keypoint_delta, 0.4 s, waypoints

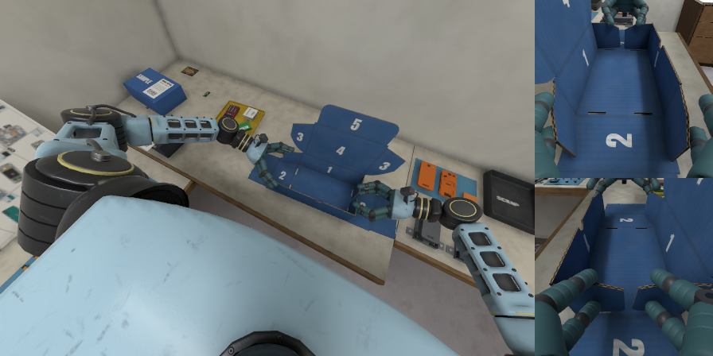R 299 539 203, -81 46 36, 41 0 91, 50, tips 19 -33 132, 19 33 131, -19 30 131, -19 -33 131. L 52 532 315, 83 42 -37, -41 0 -91, 112, tips 19 77 124, 19 -73 126, -19 -74 125, -19 74 126. Base. Head 29 63. Camera 600, 0 89 46, 100 0 0

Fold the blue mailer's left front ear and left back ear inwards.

R501509502489500476511504521t499497500i500523499m500507500r500495500 L501497502497502500499502499t500491505i500511505m500512506r500489506 B500500500
